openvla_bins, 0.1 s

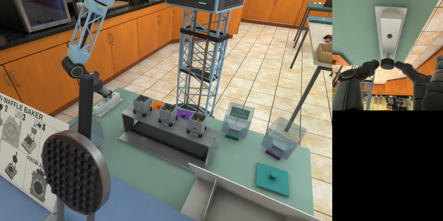R -363 -97 1163, 25 38 89, -88 -30 37, 42, tips 0 -35 175, 30 123 158, 0 31 177, -30 120 161. Camera 732, 2 -79 -61

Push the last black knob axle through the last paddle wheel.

128 128 128 128 128 128 76 128 127 129 128 129 127 128 132 129 128 128 128
